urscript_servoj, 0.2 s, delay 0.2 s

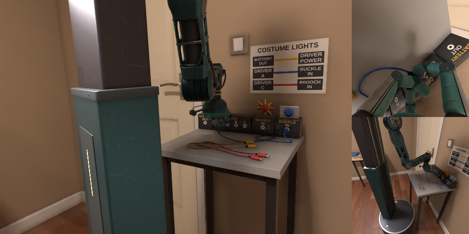R joints -39 11 94 1 -113 4, 415 265 42, 44 31 -84, 69 48 54, 21, tips 0 29 104, 12 7 134, -12 7 134. Torso joints 731. Base. Camera -265 -487 273, 52 84 -18, 84 -54 -5
servoj([-0.6773, 0.1991, 1.6470, 0.0130, -1.9770, 0.0704])
rq_move(219)
set_thumb([0.000, 0.029, 0.104])
set_index([0.012, 0.007, 0.134])
set_middle([-0.012, 0.007, 0.134])
set_torso([0.731])
set_base([0.000, 0.000, 0.0000])

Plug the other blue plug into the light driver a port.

servoj([-0.6571, 0.3839, 1.3182, 0.0731, -1.9425, 0.2842])
rq_move(244)
set_index([0.002, 0.001, 0.126])
set_middle([-0.001, 0.001, 0.126])
